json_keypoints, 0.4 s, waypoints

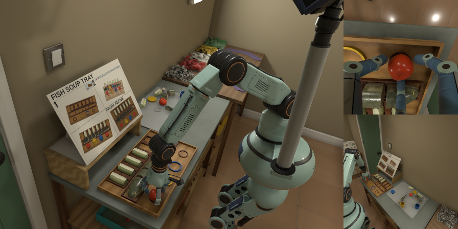R 333 428 37, 1 0 -100, 46 89 1, 56, tips 0 -36 147, 31 18 146, -31 18 147. Base. Camera 90 1057 885, 27 -78 -56, -91 -40 11
{"arm": {"points": [331.5, 427.6, 157.1, 315.5, 393.9, 36.8, 350.5, 461.9, 37.5], "thumb": [0.0, -36.3, 146.7], "index": [31.3, 18.1, 146.4], "middle": [-31.2, 18.4, 146.7]}, "base": [0.0, 0.0, 0.000]}

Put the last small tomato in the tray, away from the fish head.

{"arm": {"points": [335.7, 419.9, 193.3, 319.6, 386.2, 73.0, 354.6, 454.3, 73.7], "index": [31.1, 18.0, 146.3], "middle": [-31.5, 18.6, 146.7]}}
